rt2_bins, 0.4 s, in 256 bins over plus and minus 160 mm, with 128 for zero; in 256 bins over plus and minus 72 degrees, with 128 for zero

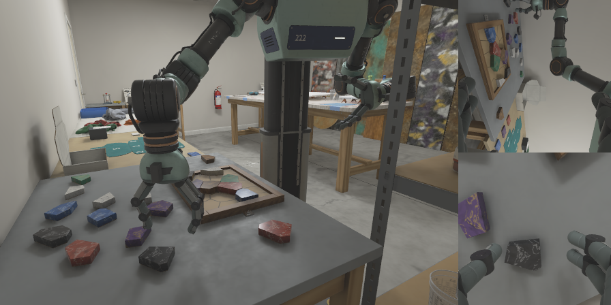R 440 -510 65, 0 1 -100, 34 94 1, 74, tips 0 -46 145, 12 45 146, -12 45 147. L 202 28 252, 0 -99 -15, -4 -15 99, 126, tips 0 75 145, 12 -74 147, -12 -74 147. Base. Camera 908 -503 328, -94 23 -27, 25 97 -3

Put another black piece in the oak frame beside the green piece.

0 144 109 113 128 128 118 105 128 128 128 128 128 128 128 128 128 128 128 128 128 128 128 0 128 128 128 128 128 128 128 128 128 128 128 128
